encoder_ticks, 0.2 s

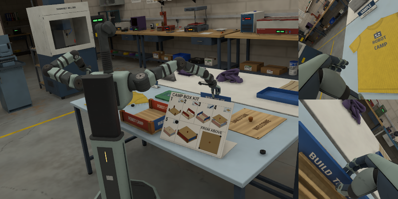R joints 113 40 -26 55 -19 -14 -3, 545 -631 870, 1 0 -100, 88 -48 1, 25, tips 13 21 104, 20 58 106, 5 58 106, -8 34 55. L joints 166 76 44 123 81 -2 -44, 423 365 1061, -1 0 -100, -100 -5 1, 81, tips 13 10 103, 18 -89 104, 3 -89 105, -11 -90 102. Torso joints 707. Base. Camera -1475 -762 1613, 89 30 -34, 28 -96 -10
3338,2509,1756,2675,1836,1888,2014,25,13,21,104,20,58,106,5,58,106,-8,34,55,3938,2916,2550,3447,2965,2024,1542,81,13,10,103,18,-89,104,3,-89,105,-11,-90,102,707,0,0,2048

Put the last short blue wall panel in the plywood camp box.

3338,2509,1756,2675,1836,1888,2014,16,13,26,104,20,52,106,5,52,106,-8,34,54,3938,2916,2550,3447,2965,2024,1542,81,13,10,103,18,-89,104,3,-89,105,-11,-90,102,707,0,0,2048
